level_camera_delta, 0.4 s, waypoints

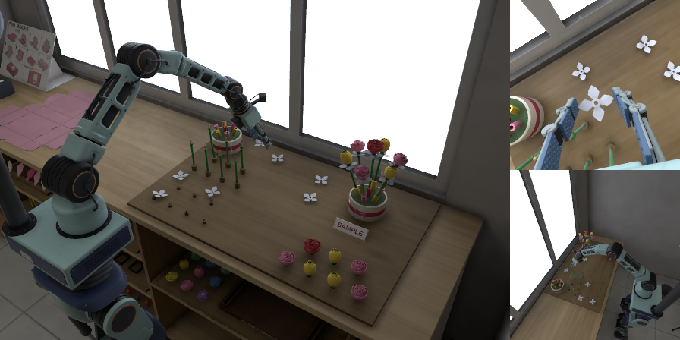R -9 974 1499, 34 90 28, 63 1 -78, 62. Base. Camera 1152, -2 60 80, 100 3 0

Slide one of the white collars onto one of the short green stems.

R433478515500494501496 B500500500
